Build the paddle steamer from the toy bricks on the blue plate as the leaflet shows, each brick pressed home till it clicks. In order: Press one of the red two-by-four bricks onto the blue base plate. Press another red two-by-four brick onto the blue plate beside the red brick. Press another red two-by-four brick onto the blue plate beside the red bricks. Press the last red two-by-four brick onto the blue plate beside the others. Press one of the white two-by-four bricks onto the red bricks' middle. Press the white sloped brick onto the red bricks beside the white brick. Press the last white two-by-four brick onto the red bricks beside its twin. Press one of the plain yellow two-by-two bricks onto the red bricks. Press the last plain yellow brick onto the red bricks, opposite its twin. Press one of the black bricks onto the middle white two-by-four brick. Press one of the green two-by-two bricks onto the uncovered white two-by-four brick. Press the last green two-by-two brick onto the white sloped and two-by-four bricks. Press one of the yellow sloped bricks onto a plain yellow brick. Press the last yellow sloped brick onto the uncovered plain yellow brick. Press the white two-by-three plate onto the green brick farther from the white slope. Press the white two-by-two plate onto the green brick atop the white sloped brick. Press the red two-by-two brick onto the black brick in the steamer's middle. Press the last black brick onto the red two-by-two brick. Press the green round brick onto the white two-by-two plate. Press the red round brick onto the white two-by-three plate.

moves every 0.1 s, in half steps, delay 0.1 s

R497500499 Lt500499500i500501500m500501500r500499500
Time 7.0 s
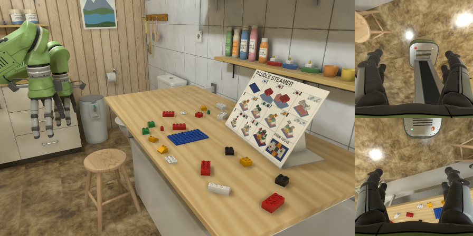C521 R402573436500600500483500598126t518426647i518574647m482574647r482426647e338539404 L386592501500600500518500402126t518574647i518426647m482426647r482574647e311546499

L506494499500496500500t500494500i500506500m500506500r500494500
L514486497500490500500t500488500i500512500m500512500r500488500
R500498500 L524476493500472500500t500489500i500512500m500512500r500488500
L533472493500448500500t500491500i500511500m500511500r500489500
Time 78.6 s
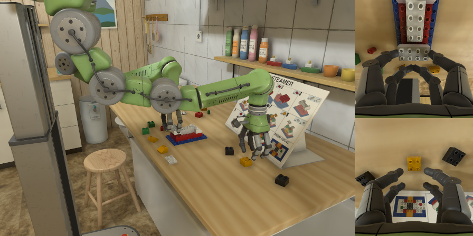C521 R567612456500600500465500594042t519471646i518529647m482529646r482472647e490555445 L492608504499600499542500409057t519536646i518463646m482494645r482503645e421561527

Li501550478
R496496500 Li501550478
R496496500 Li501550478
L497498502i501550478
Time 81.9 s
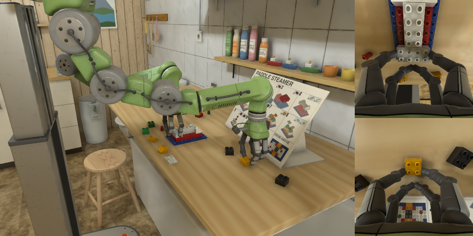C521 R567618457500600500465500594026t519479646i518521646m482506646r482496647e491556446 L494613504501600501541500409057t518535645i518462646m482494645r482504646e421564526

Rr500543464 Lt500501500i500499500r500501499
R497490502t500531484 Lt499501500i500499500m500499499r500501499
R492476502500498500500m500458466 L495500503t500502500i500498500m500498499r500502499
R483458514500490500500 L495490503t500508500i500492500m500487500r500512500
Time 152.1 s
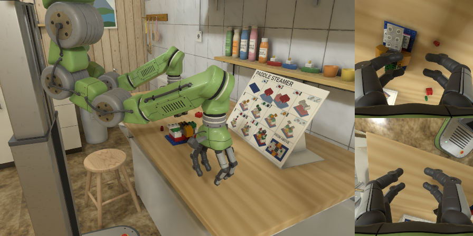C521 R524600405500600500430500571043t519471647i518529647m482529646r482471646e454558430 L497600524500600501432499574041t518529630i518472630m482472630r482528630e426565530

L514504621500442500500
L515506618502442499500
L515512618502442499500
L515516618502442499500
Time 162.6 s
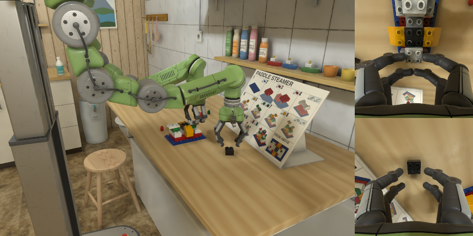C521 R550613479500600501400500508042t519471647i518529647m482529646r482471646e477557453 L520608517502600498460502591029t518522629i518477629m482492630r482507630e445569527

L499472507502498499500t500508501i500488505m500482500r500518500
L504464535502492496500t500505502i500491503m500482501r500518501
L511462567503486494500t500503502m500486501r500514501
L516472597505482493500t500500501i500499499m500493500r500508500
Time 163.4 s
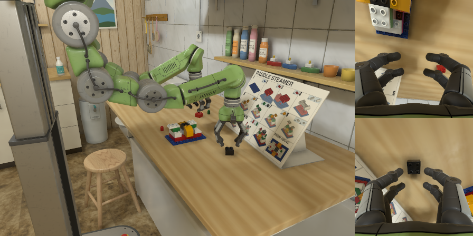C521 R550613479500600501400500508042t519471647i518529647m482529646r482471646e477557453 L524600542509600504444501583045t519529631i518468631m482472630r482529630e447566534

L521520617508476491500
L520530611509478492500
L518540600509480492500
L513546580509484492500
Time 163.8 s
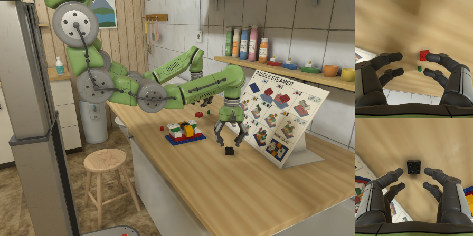C521 R550613479500600501400500508042t519471647i518529647m482529646r482471646e477557453 L529604566512599511431500573042t519529630i518471631m482471631r482529631e450567543

L507548553506490494500
L504540528504494495500
L500528509
L499512498
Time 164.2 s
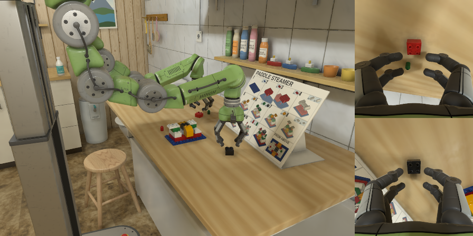C521 R550613479500600500400500508042t519471647i518529647m482529646r482471646e477557453 L531614580514598516425500567042t519529630i518471631m482471631r482529631e450569546

L498504497
hold
hold
hold
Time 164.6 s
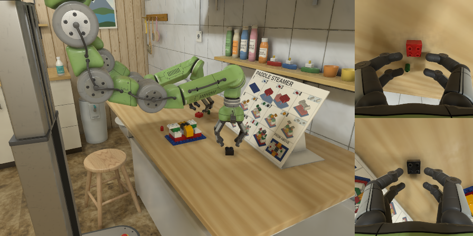C521 R550613479500600500400500508042t519471647i518529647m482529646r482471646e477557453 L531616579515597517425500566042t519529630i518471631m482471631r482529631e449569546

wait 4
L497508499
L497520499t500497500i500503500m500503500r500497500
L498524497t500495500i500505500m500505500r500495500
L499520498i500505500m500505500r500495500
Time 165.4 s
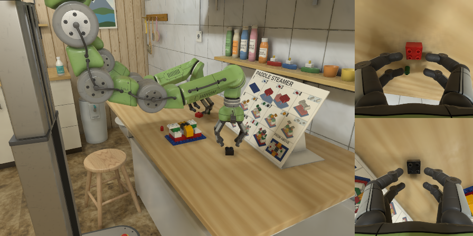C521 R550613479500600500400500508042t519471647i518529647m482529646r482471646e477557453 L531619579515597517425500566039t519528630i518472631m482472631r482528631e449570546

L497514499t500497500i500505500m500505500r500495500
L497508499t500498500i500505500m500505500r500495500
Lt500498500i500505500m500505500r500495500
Lt500497500i500502500m500505500r500495500
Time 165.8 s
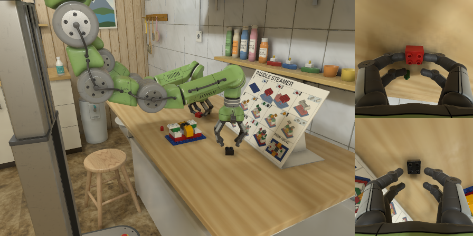C521 R550613479500600500400500508042t519471647i518529647m482529646r482471646e477557453 L531621579515597517425500566030t519524630i518478631m482478631r482522631e449570546

Lt500502500i500500499m500505500r500495500
Lm500505500r500495500
Lm500505500r500495500
Lt500501500m500505500r500495500
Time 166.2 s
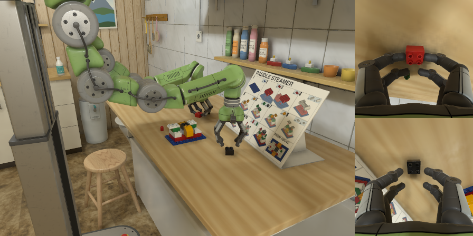C521 R550613479500600500400500508042t519471647i518529647m482529646r482471646e477557453 L531621579515597517425500566031t519525631i518478630m482484631r482516631e449570546

Lm500505500r500495500
Lm500505500r500495500
Lm500505500r500495500
Lm500505500r500495500
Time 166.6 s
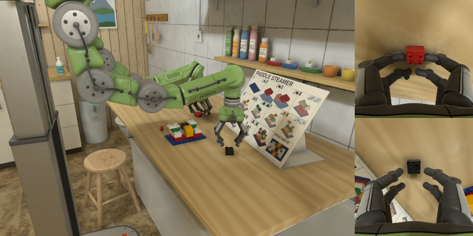C521 R550613479500600500400500508042t519471647i518529647m482529646r482471646e477557453 L531621579515597517425500566031t519526631i518478630m482490631r482510631e449570546

Lm500505500r500495500
Lt500491498i500506498m500505497r500495497
Lt500483494i500518492m500515489r500485489
Lt500494500i500502500m500503499r500497499
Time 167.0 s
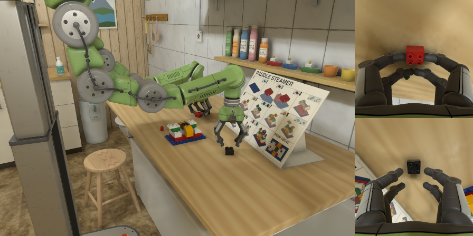C521 R550613479500600500400500508042t519471647i518529647m482529646r482471646e477557453 L531621579515597517425500566028t519522630i518479630m482494630r482506630e449570546

L497496499t500490496i500514494m500513492r500487492
L497482499t500483491i500524486m500522484r500478484
L496466493t500479487i500530480m500527477r500473477
L490440471500504500500
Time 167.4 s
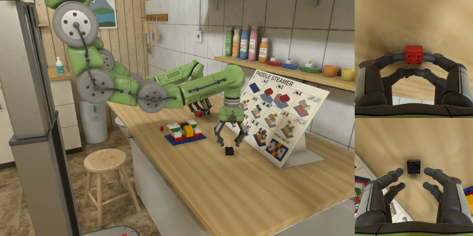C521 R550613479500600500400500508042t519471647i518529647m482529646r482471646e477557453 L531619579515597517425500566025t519520631i518478630m482494630r482506630e449570546

L483422445500510500500t500479488i500531480m500528477r500472477
L472422419500516500500
L467434397501518502500t499479487
L463450383499520503500
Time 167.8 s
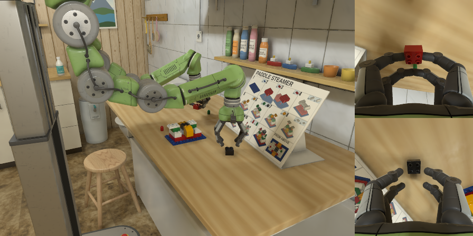C521 R550613479500600500400500508042t519471647i518529647m482529646r482471646e477557453 L528605566517597516431500572025t520519631i518478630m482495630r482505630e446570542

L462462377499522503500
Re503502501 L461474375499522503500e469496458
L460484373499524503500
L461494375499524503500
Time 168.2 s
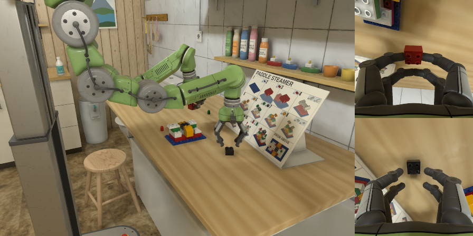C521 R550613479500600500400500508042t519471647i518529647m482529646r482471646e477557453 L520597541519597514443500582025t519519631i518478631m482495630r482505630e440571533

L461504379499522503500
L465514398498518501500
L472522419498514501500
L483524450498510501500
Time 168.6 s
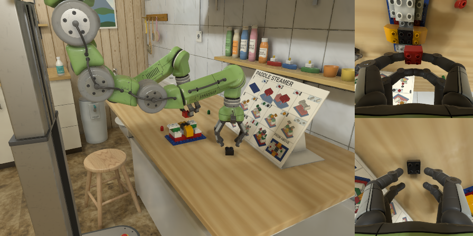C521 R550613479500600500400500508042t519471647i518529647m482529646r482471646e478557453 L514598520520597511454499589025t518519631i518478631m482495630r482505630e434572526

L491520475
L495514491
hold
hold
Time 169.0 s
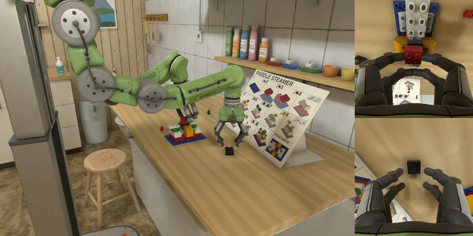C521 R550613479500600500400500508042t519471647i518529647m482529646r482471646e478557453 L512603513520597510458499591025t518519631i518478631m482495630r482505630e432574524

hold
hold
L497498502
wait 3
R497508499 L498498504
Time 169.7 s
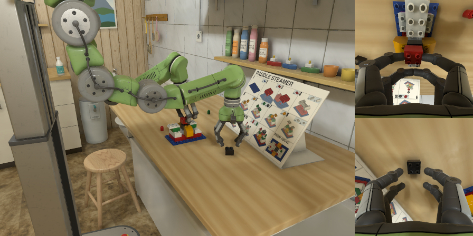C521 R550613479500600500400500508042t519471647i518529647m482529646r482471646e478557453 L512603513520597510458500591025t518519631i518478631m482495630r482505630e431574524

R497520499t500503500i500497500m500497500r500502500 L496498505499500498500
R496524500t500505500i500495500m500495500r500505500 L498502504
R497520502t500505500i500495500 L499504503
R498514501t500505500i500495500m500495500r500504500 L499504503
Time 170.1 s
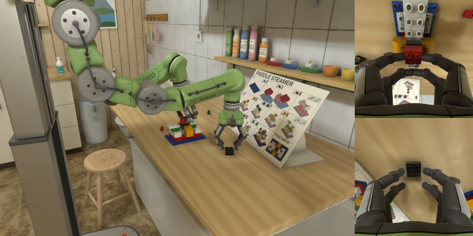C521 R550617479500600500400500508036t519474647i518526647m482526646r482474646e477559453 L512603513521597509458500591025t518519631i518478631m482495630r482505630e431574525

Rt500505500i500495500m500495500r500504500 L498504501
R497500499t500505500i500495500m500495500r500504500 L498504501
Rt499500500i500499500m500495500r500504500 L498504501
R497500499i500500499m500495500r500504500 L498504501
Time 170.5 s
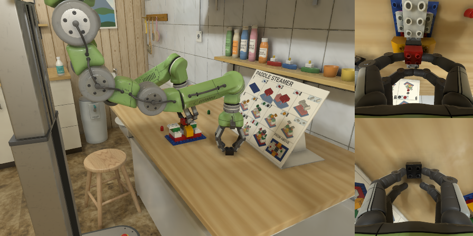C521 R550618479500600500400500508029t519478647i518523647m482520646r482478646e477559453 L512604514521597509458500591025t518519631i518478631m482495630r482505630e431575525

Rt500500499m500495500r500504500 L498504501
Rm500495500r500504500 L498506501
Rm500495500r500504500 L498510501
Ri500501500m500495500r500504500 L498512501
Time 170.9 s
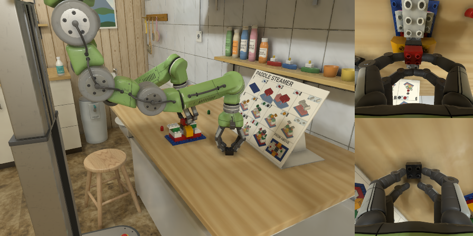C521 R550618479500600500400500508030t518477646i518524646m482514647r482483646e477559453 L512605514521597509458500591025t518519631i518478631m482495630r482505630e431575525

Rt500499500m500495500r500504500 L498514501
R501500502m500495500r500504500 L498516501
Rm500495500r500504500 L498516501
Rm500495500r500504500
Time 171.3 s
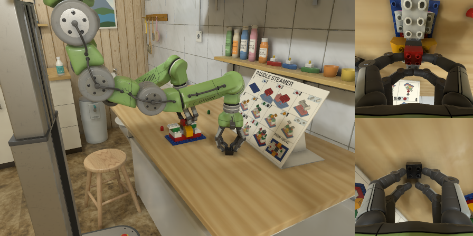C521 R550618479500600500400500508032t518477646i518525646m482509647r482487646e477559453 L512606514521597509458501591025t518519630i518478630m482495630r482505630e430575525

Rm500496500r500505500
Rr500505500
Rr500505500
Rt500505499i500493498m500492496r500508497
Rt500518494i500474491m500474485r500524486 L498514501502500499500
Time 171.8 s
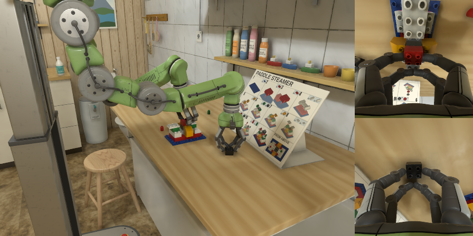C521 R550618479500600500400500508032t518477646i518525646m482506647r482492647e478559453 L512606514521597509458501591025t518519630i518478630m482495630r482505630e431575525

Rt500500501i500500501m500498500r500503500
R502500499t500511496i500484495m500482491r500518491
Rt500523489i500468484m500467477r500533478
Rt500532483i500456474m500457464r500543465
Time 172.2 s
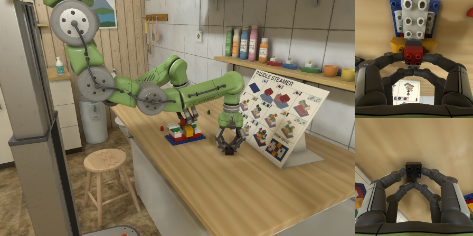C521 R550618479500600500400500508028t518478647i518522646m482505647r482493647e478559453 L512606514521597509458501591025t518519630i518478630m482495630r482505630e430575525

hold
R500498500i500457474r500543466
L498510501t500489495i500518492m500515490r500484490
L498504501t500500499i500501500m500501500r500499500
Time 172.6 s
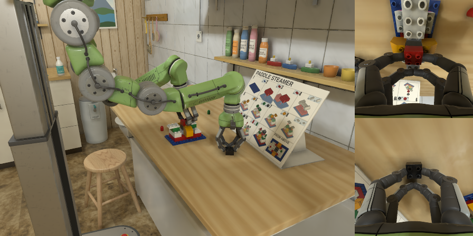C521 R550618479500600500400500508025t518481645i518521646m482504646r482495646e478559453 L512606514521597509458501591025t518519630i518478630m482495630r482505630e430575525

L498500501t500501500i500500501m500499500r500501500
Lt500502500i500499501
Lt500502500i500499500m500499499r500501499
Lt500502499i500498499m500498499r500502499
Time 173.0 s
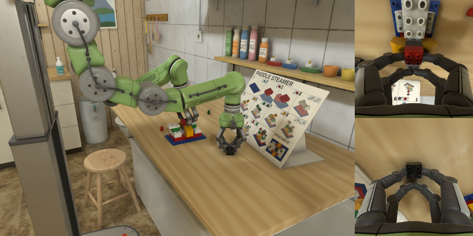C521 R551618479500600500400500508025t518481645i518521646m482504646r482495646e478559453 L512606514521597509458500591029t518522630i518477631m482493631r482507631e430575525

L497492499t500507501i500492500m500488500r500512500
L497478499t500509501i500486505m500480500r500520500
R498492501 L500464509500494500500t500505501i500490504
R498480501 L509454527499484503500t500500501i500497501
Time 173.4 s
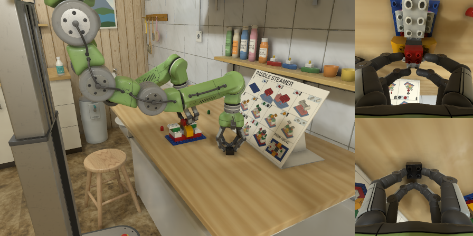C521 R551618479500600500400500508025t518481645i518521646m482504646r482495646e478559453 L512605514521597510458500591038t518526630i518472631m482487630r482513630e431575525

R490458506500496500500 L522456554498468504500t500499500i500507496m500502500r500498500
R479432516498494501500 L533468582495450507500t500494499i500513496
R462420531498488501500 L538482603495438507500t500493499
R444418548500482500500 L541492612494434506500t500495499i500500499m500502499r500498499
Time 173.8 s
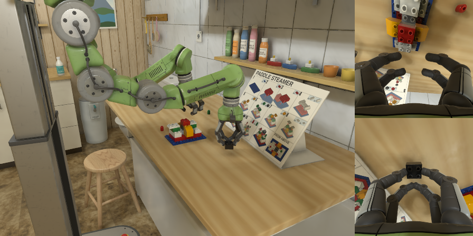C521 R549612480500600501400500507025t518481645i518521646m482504646r482495646e477557454 L515597521518598511444500583044t518529631i518469632m482475630r482525631e438569527

R426430560501476502500 L541500612494434506500t500491497i500507496m500511495r500489495
R415442569499474503500 L540504611491434505500t500499500i500503500m500500501r500499500
R411456574499472503500 L540510611492434502500t500501500i500505499m500503500r500497500
R410468577499470503500 L540516611492434502500t500494498i500513495m500510496r500490496
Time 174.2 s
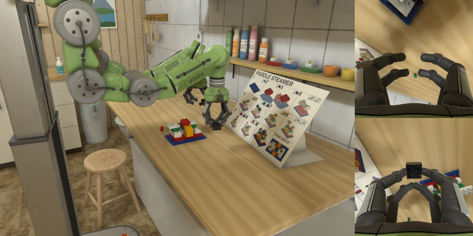C521 R535595492500600501400501491025t518481645i518521646m482504646r482495646e469553456 L525596547505599511409500542025t518519629i518478628m482484628r482516628e451564535

R409480575500470504500 L539522609491434500500t500500501i500500501m500497501r500503501
R409490575500470504500 L539528609492436498500
R419502564501474502500 L538536603494440497500
R434512554501478502500e475502512 L536546595493442495500
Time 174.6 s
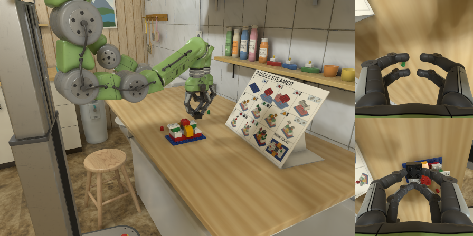C521 R519591505500600500404500473025t518481645i518521646m482504646r482495646e460551460 L532600568499600506400499502018t518518629i518484628m482485628r482514628e462558548

R454518536501484502500 L527552576494452494500r500502501e528462549
R471520519 L519554554497466495500
R488512507501498502500 L514542529499480494500
L505538509
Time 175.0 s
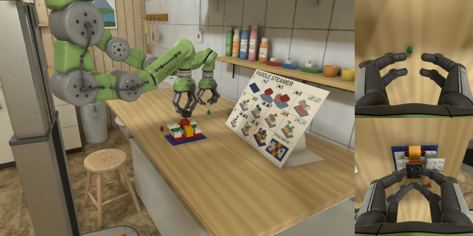C521 R507593515499600500408499460025t518481645i518521646m482504646r482495646e455551461 L539610587498600500407498464026t518521630i518479630m482479630r482521630e469549558

L503520501502498496500
hold
hold
hold
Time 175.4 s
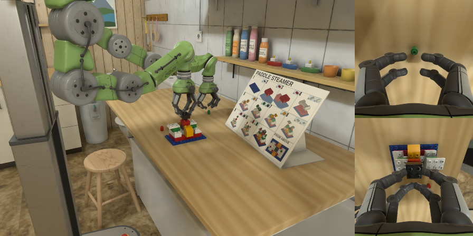C521 R506595516498600500409499459025t518481645i518521646m482504646r482495646e455552461 L540617590499600500409499458026t518521631i518479630m482479630r482521631e469548559

L498498497
hold
R498500497 L499498494
hold
hold
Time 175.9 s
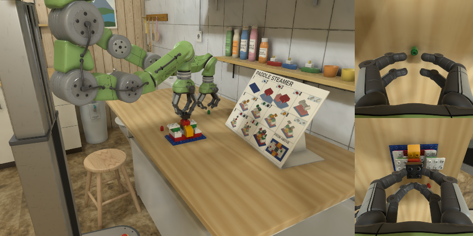C521 R506595516498600500409499459025t518481645i518521646m482504646r482495646e455552461 L540617589500600500409500459026t518521631i518479630m482479630r482521631e469549559

R498498497
hold
hold
R497504499499500498500
R497508499
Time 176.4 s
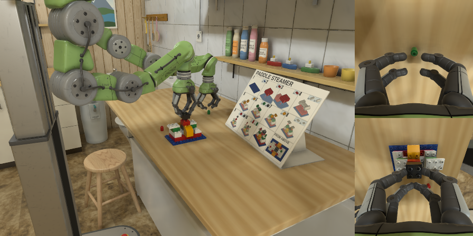C521 R506595516498600500409499460025t518481645i518521646m482504646r482495646e455552461 L540617589500600500409500459026t518521631i518479630m482479630r482521631e469549559

R496508498499500498500
R498508497
R498508497
R499508498
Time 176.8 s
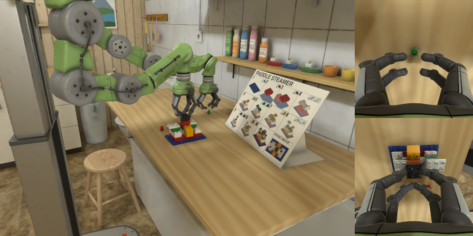C521 R506597516499600500409499460025t518481645i518521646m482504646r482495646e455553461 L540617589500600500409500459026t518521631i518479630m482479630r482521631e469549559

R499510498
R499512498
R498516497
R498518497
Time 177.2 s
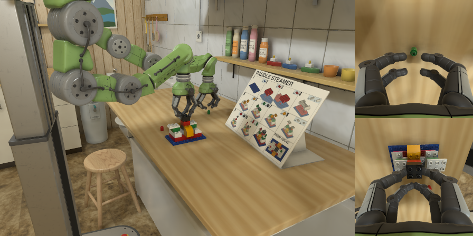C521 R506598516500600500409500460025t518481645i518521645m482504646r482495646e455554461 L540617589500600500409500459026t518521631i518479630m482479630r482521631e469549559

hold
hold
R498506497t500522490i500465483m500466476r500534477 L499510498
R498500497t500508497i500487496m500487494r500513494 L499520498t500497500i500502500m500503500r500497500
R499500498t500499500i500500501m500501500r500500501 L499524498t500494500i500504500m500505500r500495500
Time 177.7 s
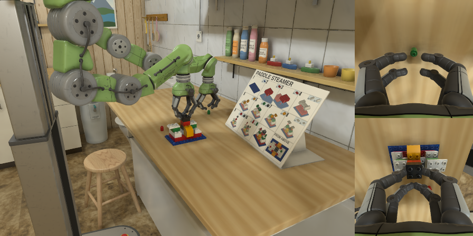C521 R506598516500600499409499459025t518480645i518521645m482504646r482495646e455554461 L540618589500600500409500459026t518521631i518479630m482479630r482521631e469548559

R499500498i500501500r500499500 L499518498t500495500i500504500r500495500
R496500498t500499500i500501500m500501499r500499499 L495512496t500497500i500504500m500505500r500495500
R495498496t500498500i500501499m500501499r500498499 L496506498t500498500i500504500m500505500r500495500
R495484496t500494500i500505499m500506499r500494499 Lt500498500i500504500m500505500r500495500
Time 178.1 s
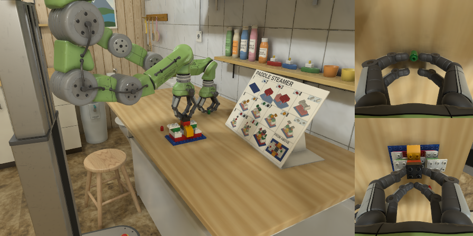C521 R506598516499600500409499460030t518478645i518524646m482507647r482492647e455554461 L540622589500600500409500459016t518515631i518483630m482485630r482515631e470548559

R498470492t500488501i500509500m500515500r500485500 Lt500497500i500504500m500505500r500495500
R506458471500508500500i500507501m500519500r500482500 Lt500502500i500499500m500505500r500495500
R518456443500516500500t500496501i500503501m500516501 Li500499500m500505500r500495500
R528464412500524500500t500502500i500499500 Lm500505500r500495500
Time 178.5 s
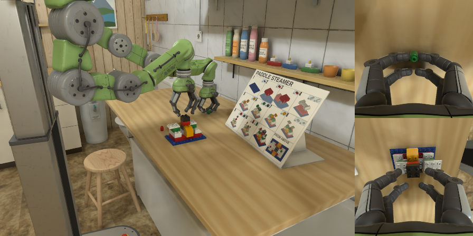C521 R507592512500600500407500463048t518467646i518531646m482521646r482478646e455551460 L540622589500600500409500459014t518515631i518485631m482491631r482509631e470548559

R537476391500530500500t500504500i500496500m500504500 Lt500499500i500501500m500501500r500499500
R540488380500534500500t500504500 Lt500494498i500507497m500505497r500495497
R540498380498536501500e500508463 Lt500496500i500502500m500503500r500497500
R540506380497536499500e504514468 Lt500498499i500501499m500502499r500498499
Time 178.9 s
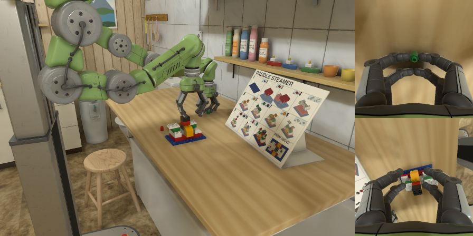C521 R515587490500600501401500484041t518471646i518528646m482527646r482473646e453549451 L540622589500600500409500459012t518514630i518486630m482494630r482507630e470548559

R540514380497534499500e506518471 Lt500495498i500507497m500507496r500493496e503500501
R539522386497532499500e507512473 Lt500491495i500513492m500512491r500487491
R534530393497532499500e509516476 Lt500490494i500516491m500514490r500485490e503492501
R528538412497526499500 Lt500490494i500516491m500515490r500485490
